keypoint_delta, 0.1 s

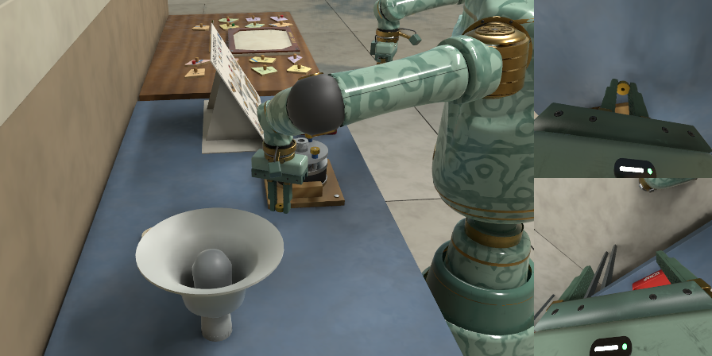R 344 552 1634, 0 100 0, -36 0 -93, 110. L 19 637 1053, 1 100 0, -94 1 35, 19. Base. Camera 688, -1 47 88, 100 1 0

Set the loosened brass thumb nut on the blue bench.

R500500500 L501520499518500497479501505 B500500500
